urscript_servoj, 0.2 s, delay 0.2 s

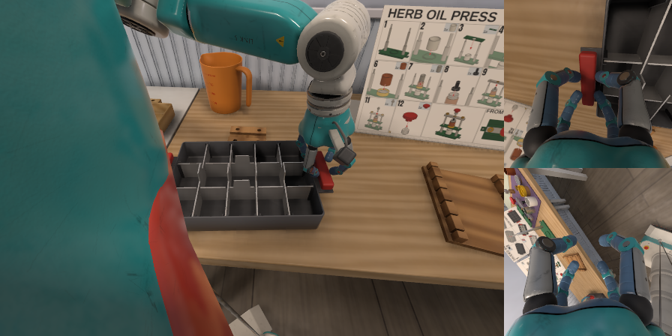R joints 69 111 -91 141 54 -37 -79, 368 -400 267, 56 10 -82, -70 60 -40, 47, tips 0 -30 124, 30 0 124, 0 30 123, -30 0 123. L joints 32 51 -56 115 -132 79 -104, 381 234 70, 16 -8 -98, -96 -24 -14, 32, tips 0 23 122, 22 0 122, 0 -22 122, -23 0 122. Torso joints 557. Base. Head 58 46. Camera 119 68 352, 37 59 -72, 85 -53 0
servoj([1.2002, 1.9459, -1.5854, 2.4609, 0.9408, -0.6442, -1.3788]) # right
rq_move(159) # right
set_thumb([0.000, -0.030, 0.124]) # right
set_index([0.030, 0.000, 0.124]) # right
set_middle([0.000, 0.030, 0.123]) # right
set_ring([-0.030, 0.000, 0.123]) # right
servoj([0.5633, 0.8894, -0.9703, 2.0063, -2.3035, 1.3755, -1.8067]) # left
rq_move(191) # left
set_thumb([0.000, 0.023, 0.122]) # left
set_index([0.022, 0.000, 0.122]) # left
set_middle([0.000, -0.022, 0.122]) # left
set_ring([-0.023, 0.000, 0.122]) # left
set_torso([0.557])
set_base([0.000, 0.000, 0.0000])
set_head([1.0109, 0.8050])

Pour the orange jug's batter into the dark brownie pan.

rq_move(158) # right
set_middle([0.000, 0.030, 0.122]) # right
set_ring([-0.031, 0.000, 0.123]) # right
servoj([0.5930, 0.9235, -0.9405, 2.0630, -2.2493, 1.4253, -1.7813]) # left
rq_move(156) # left
set_thumb([0.000, 0.031, 0.123]) # left
set_index([0.031, 0.000, 0.123]) # left
set_middle([0.000, -0.032, 0.123]) # left
set_ring([-0.031, 0.000, 0.123]) # left
set_base([0.000, 0.000, -0.0001])
set_head([1.0094, 0.8047])
